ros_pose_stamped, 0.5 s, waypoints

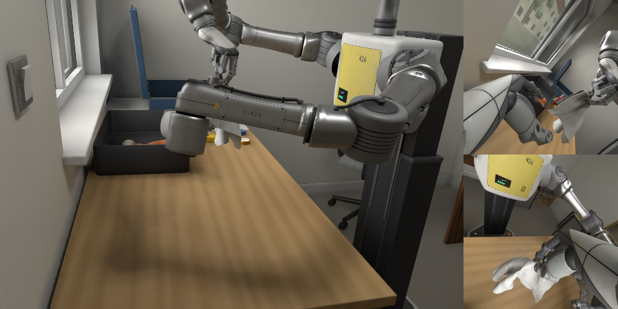R 552 -15 353, 6 -6 -100, -72 69 -9, 0, tips 18 49 132, 27 59 135, 6 57 134, -11 46 60. L 651 158 280, -63 -72 -28, -75 66 0, 69, tips 12 -8 134, 25 -93 135, 7 -94 136, -11 -43 71. Base. Camera 791 1065 551, -24 -90 -36, -97 23 5
right_pose: {position: {x: 0.5522, y: -0.0146, z: 0.3534}, orientation: {x: -0.394, y: 0.918, z: -0.039, w: 0.017}}
right_gripper: {position: 0.0000}
right_thumb: {thumb_x: 0.0184, thumb_y: 0.0486, thumb_z: 0.1321}
right_index: {index_x: 0.0274, index_y: 0.0593, index_z: 0.1352}
right_middle: {middle_x: 0.0056, middle_y: 0.0567, middle_z: 0.1336}
right_ring: {ring_x: -0.0109, ring_y: 0.0462, ring_z: 0.0603}
left_pose: {position: {x: 0.6507, y: 0.1578, z: 0.2796}, orientation: {x: 0.329, y: -0.728, z: 0.248, w: 0.547}}
left_gripper: {position: 0.0687}
left_thumb: {thumb_x: 0.0117, thumb_y: -0.0084, thumb_z: 0.1339}
left_index: {index_x: 0.0255, index_y: -0.0931, index_z: 0.1351}
left_middle: {middle_x: 0.0069, middle_y: -0.0937, middle_z: 0.1355}
left_ring: {ring_x: -0.0110, ring_y: -0.0430, ring_z: 0.0712}
base: {forward: 0.0000, left: 0.0000, turn_left: 0.000}

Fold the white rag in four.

right_pose: {position: {x: 0.5523, y: -0.0145, z: 0.3535}, orientation: {x: -0.394, y: 0.918, z: -0.039, w: 0.017}}
right_thumb: {thumb_x: 0.0204, thumb_y: 0.0694, thumb_z: 0.1221}
right_index: {index_x: 0.0224, index_y: 0.0466, index_z: 0.1299}
right_middle: {middle_x: 0.0053, middle_y: 0.0472, middle_z: 0.1280}
right_ring: {ring_x: -0.0108, ring_y: 0.0458, ring_z: 0.0604}
left_pose: {position: {x: 0.6507, y: 0.1577, z: 0.2797}, orientation: {x: 0.330, y: -0.729, z: 0.248, w: 0.546}}
left_gripper: {position: 0.0689}
left_thumb: {thumb_x: 0.0120, thumb_y: -0.0086, thumb_z: 0.1339}
left_index: {index_x: 0.0255, index_y: -0.0933, index_z: 0.1352}
left_middle: {middle_x: 0.0070, middle_y: -0.0933, middle_z: 0.1356}
left_ring: {ring_x: -0.0110, ring_y: -0.0431, ring_z: 0.0708}
